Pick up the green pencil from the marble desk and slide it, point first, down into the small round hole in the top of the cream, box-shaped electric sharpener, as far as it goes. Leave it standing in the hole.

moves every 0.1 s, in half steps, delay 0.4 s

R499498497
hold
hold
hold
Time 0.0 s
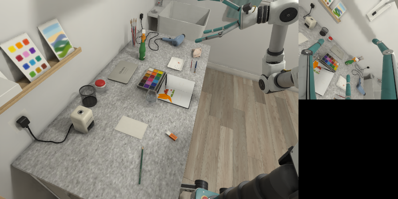C547 R564571431416540538526468591175t500404700i583548700m417548700e665621404

R502496497
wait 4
R496498495
R484504485503494495500t500506500i495497500m505497500
R466510471505488489500t500512500i490494500m510494500
R451522454504478479500t500512500i490494500m510494500
R444532444501472472500t500511500i491495500m509495500
R442540436499468468500t500511500i490495500m510495500
R442546431496464469500t500511500i490495500m510495500
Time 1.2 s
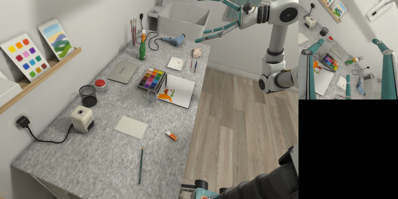C547 R563571431416540537525467591175t500405700i582547700m418547700e665620404

R446552426495462468500t500511500i491495500m509495500
R446558422494462470500t500511500i491494500m509494500
R445564416494462472500t500511500i491494500m509494500
R445568409496462473500t500511500i490494500m510494500
R448572404502464479500t500511500i490494500m510494500e473456530
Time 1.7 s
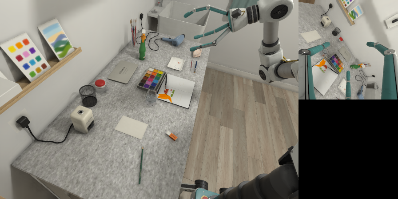C547 R551580417420557520498464593133t500428700i563537700m437537700e663606417

R449574402508464484500t500511500i490494500m510494500e470460528
R452576399512466489500t500511500i490494500m510494500e465466525
R454576396517466492500t500512495i490494498m510494498e454470523
R455578394518468495500t500512485i490494488m510494488e441492514
R456578392519468496500t500512474i490494478m510494478e422526499
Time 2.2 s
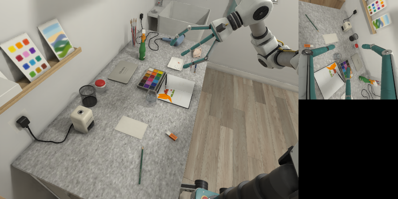C547 R541594401429571500469469590101t500444700i550529700m450529700e658595425

R457578390518468498500t500512474i489494471m511494471e413560479
R458578389518468498500t500511484i491495480m509495480
R460578390518468498500t500510494i491495490m509495490
R460576390519468496500t500502498i498499497m502499497
R461578391519466496500t500509495i490494495m510494495
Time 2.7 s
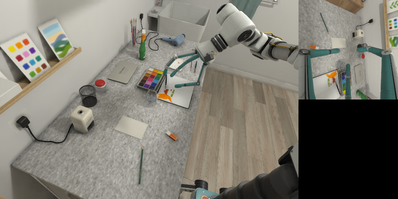C547 R532611380435576493448462576059t500465684i532518687m468518687e646591429

R461578391519466496500t500501500i499500500m501500500e424564445
R463578392520466494500t500506498i494497498m506497498e422558440
R463578392521468490500t500497503i502501503m498501503e414554434
R464576395520470480500i501501502e398544426
R463576399519474472500t500497502
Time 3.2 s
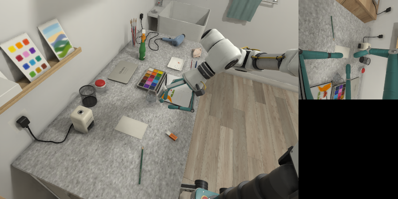C547 R522630355440579489430454554027t500480665i517510665m483510665e622609418

R464574405519478464500
R467570411518480462500e379500423
R469568420519480460500e381482429
R471568428517480459500e386468437
R473572435516480458500e396462436
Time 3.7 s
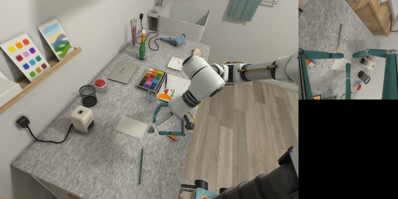C547 R516645336450586488416456533029t500479668i518511668m482510667e605618406

R475576440515480459500
R477580447511482464500
R482580455509484472500
R486574467506490480500
R490564475503494488500
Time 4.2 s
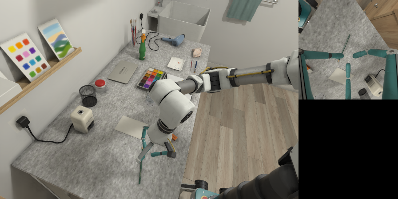C547 R510663319482598495403483514029t500478668i518511668m482510668e577613387

R495542485
hold
hold
hold
hold
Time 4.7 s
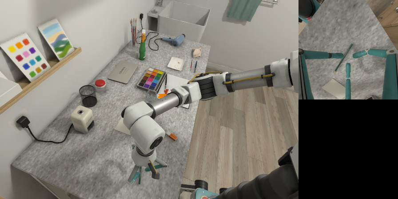C547 R508679311500600500400500505029t500478668i518511668m482510668e569613376

hold
hold
hold
R502496497
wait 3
R498508506500502500500
R497518515e509510504
R498536518500504500500
R500546512500504500500
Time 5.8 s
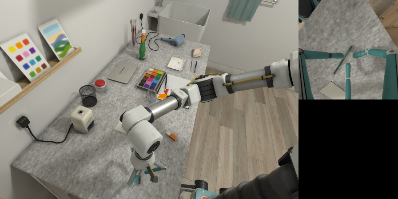C547 R508680311500600500400500505029t500478668i518511668m482510668e570614376

R500546507
R500540500
R501532498
R501524498
R501518498
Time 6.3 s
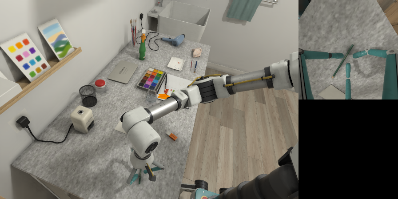C547 R507687314500600499400500507029t500478668i518511668m482510668e572616376

R501514498
hold
hold
hold
Rt500504501i496497500m504498500
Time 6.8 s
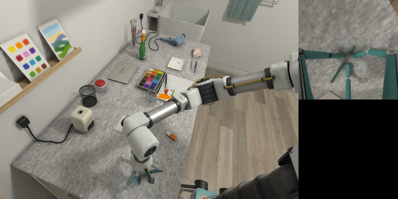C547 R507693314500600500400500507029t500478668i518511668m482510668e573617375

hold
Rt500504501i496497500m505498500
Rt500504500i496497500m504498500
Rt500505500i496498500m504497500
Ri495498500m504497500
Rt500504501i495498500m504497500
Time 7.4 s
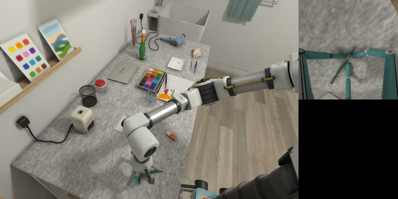C547 R507693314500600499400500507023t500482667i515509668m485509668e573618375

Rt500504501i496497500m504498500
Rt500499501i496497500m504498500
Ri496497500m504497500
Ri496497500m504497500
Rt500501499i499499499m501499499
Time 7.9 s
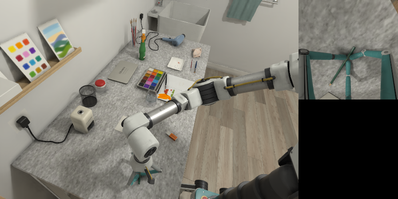C547 R507693314500600499400500507009t500488667i509506668m491505668e573618375

Rt500504498i497498497m503498497
Rt500505497i496497496m504497496
Rt500505498m504497497
hold
hold
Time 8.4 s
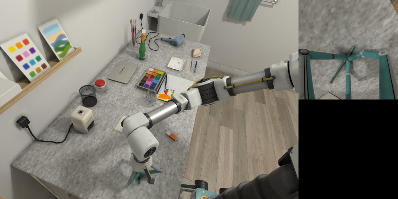C547 R507693314500600499400500507004t500487667i505504668m494503668e573617375

R501492498
R501484498
R501476498
R501472498
R501472498
R501468498e496496502
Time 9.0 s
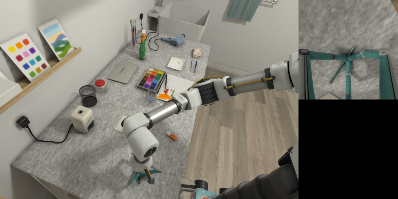C547 R507693314500600500400500507003t500489666i505504667m494504667e573617375

R500454500e493492503
R497436501502502501500
R494420506501510510500
R492410509498520521500
R487406516495528530500e518490543
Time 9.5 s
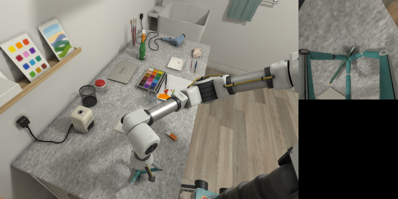C547 R507687314500600499400500507003t500489666i505504667m494504667e572616376

R482406520494530534500e524494544
R476410522491532535500
R470412528491532535500
R465414532489532536500
R461416534489532536500
